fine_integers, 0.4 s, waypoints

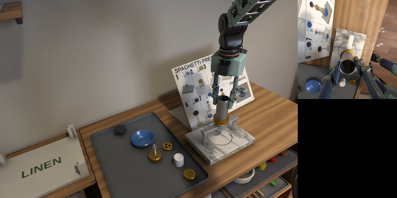R 475 -220 212, 0 0 -100, -89 -46 0, 43. Base. Camera 1 288 679, 76 -33 -55, -46 -88 -10
47455,-22010,21196,-26778,16386,74,4311,0,0,0

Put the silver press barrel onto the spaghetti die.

47459,-21974,21289,-19896,24277,125,3409,2,1,0
